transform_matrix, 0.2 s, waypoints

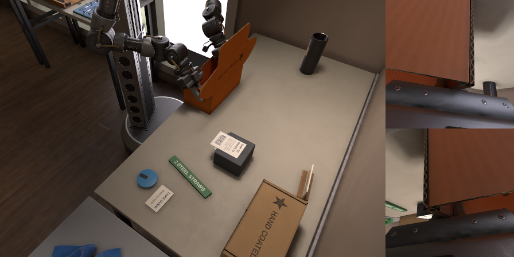R 337 -355 79, 56 -26 -79, 42 91 0, 13. L 443 -116 75, 55 -25 -80, 42 91 0, 9. Base. Camera 463 -1210 884, -12 64 -76, 98 20 1
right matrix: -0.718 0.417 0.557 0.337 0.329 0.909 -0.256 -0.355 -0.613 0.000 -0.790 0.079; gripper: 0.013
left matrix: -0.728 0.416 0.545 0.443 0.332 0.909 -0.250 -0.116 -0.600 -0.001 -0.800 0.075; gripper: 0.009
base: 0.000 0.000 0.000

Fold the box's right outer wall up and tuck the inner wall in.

right matrix: -0.721 0.409 0.559 0.337 0.323 0.913 -0.251 -0.355 -0.613 0.000 -0.790 0.071
left matrix: -0.728 0.415 0.546 0.443 0.331 0.910 -0.250 -0.117 -0.600 -0.001 -0.800 0.075; gripper: 0.000
